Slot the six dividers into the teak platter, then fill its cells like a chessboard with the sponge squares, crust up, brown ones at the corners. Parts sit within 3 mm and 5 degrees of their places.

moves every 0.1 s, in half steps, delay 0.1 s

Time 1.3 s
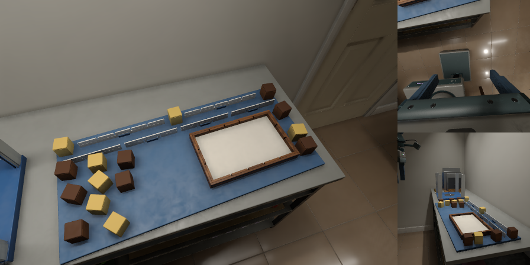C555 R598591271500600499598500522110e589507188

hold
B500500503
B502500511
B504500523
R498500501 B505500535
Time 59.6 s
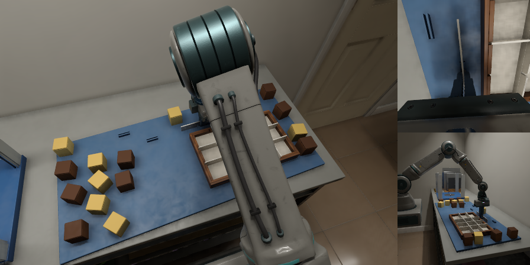C555 R508668377500600499534499406003e507547315

hold
hold
R500480500
R502460499500498500500
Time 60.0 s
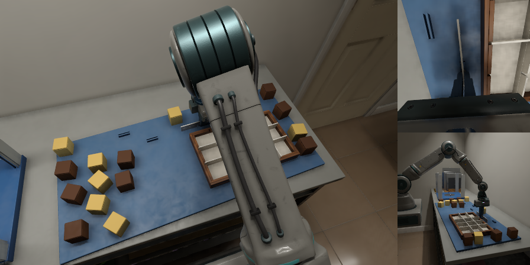C555 R508668377500600499534499406003e507547315

R502446496500490500500
R504446492500480500500
R505456488500470500500
R509466480500464500500
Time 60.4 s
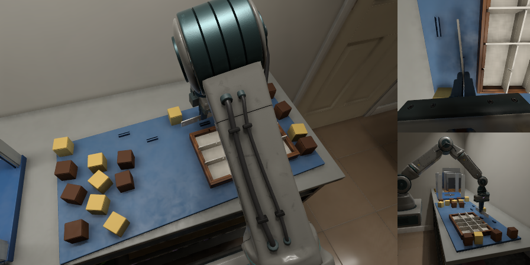C555 R509657376500600499543500410003e509541311

R510476474500462500500
R513482471500462500500
R514490470500462500500
R514494470499462498500
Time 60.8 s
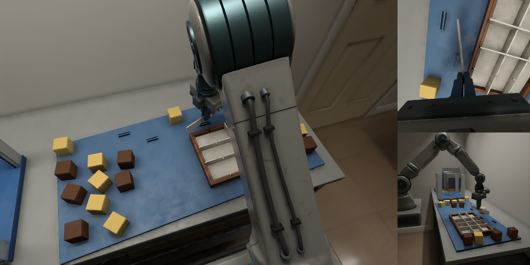C555 R511652371500600500566500425003e513535307

R513496469499462498500
R515498467500462500500
R513500466498462501500
R515500467500462500500
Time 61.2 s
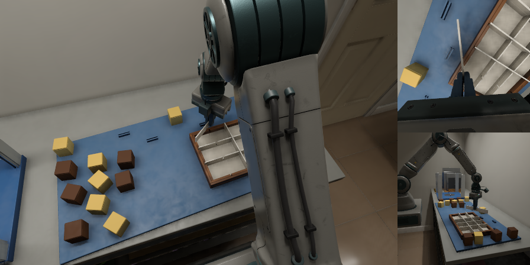C555 R514652364500600500584500446003e517530304

R513500466500462500500
R516500466500462500500
R515500467500462500500
R515500467499462498500
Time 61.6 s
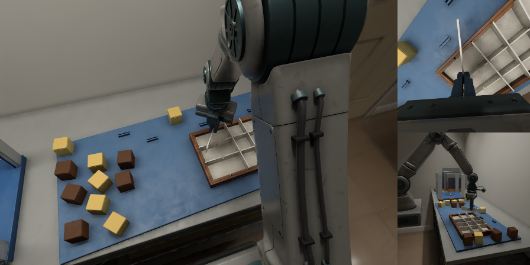C555 R517652358500600500595500468003e522527300

R513500466499460498500
R515502467500460500500
R513502469500462500500
R515504467500462500500
